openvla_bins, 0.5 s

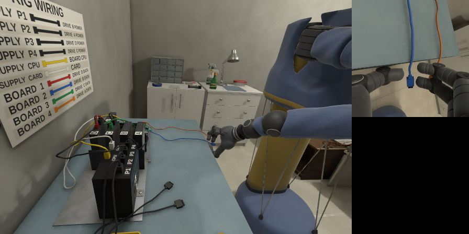R 177 140 821, -47 36 81, 19 -85 49, 23, tips 0 -23 158, 15 22 160, -15 22 160. Base. Camera 1231, 7 -91 -41

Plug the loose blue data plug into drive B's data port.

128 128 128 128 128 128 10 128 134 128 128 120 128 128 120 128 128 128 128
